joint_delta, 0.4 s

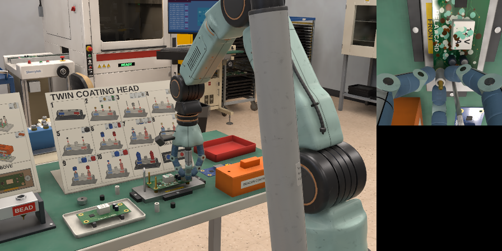R joints 14 18 110 3 44 28, 418 -111 909, -1 0 -100, 71 -70 0, 14, tips 0 -14 147, 13 8 147, -14 8 146. Torso joints 227. Base. Camera -362 715 1394, 66 -70 -29, -73 -69 0

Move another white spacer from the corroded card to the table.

R500500500500500500486t500502500i499499500m505497501 B500500500
